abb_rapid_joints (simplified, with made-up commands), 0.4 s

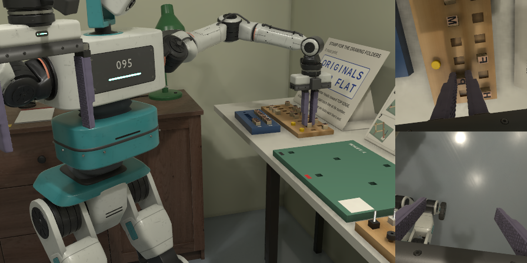R joints 152 52 -131 91 -55 102 -150, 417 -344 287, 0 0 -100, 0 -100 0, 128. L joints 38 102 -50 87 101 -79 -46, 312 632 35, 0 0 -100, 55 84 0, 16. Torso joints 304. Base. Camera 1031 -629 500, -67 67 -33, 71 70 -3
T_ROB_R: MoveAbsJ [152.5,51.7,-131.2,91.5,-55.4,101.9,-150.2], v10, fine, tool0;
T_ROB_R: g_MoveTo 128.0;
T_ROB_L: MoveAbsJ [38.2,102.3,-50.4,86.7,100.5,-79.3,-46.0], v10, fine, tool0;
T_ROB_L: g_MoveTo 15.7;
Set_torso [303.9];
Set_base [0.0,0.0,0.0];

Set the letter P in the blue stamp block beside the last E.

T_ROB_L: MoveAbsJ [38.9,103.4,-48.7,87.1,101.0,-81.8,-46.1], v50, fine, tool0;
T_ROB_L: g_MoveTo 0.0;
Set_base [0.0,-0.1,0.0];
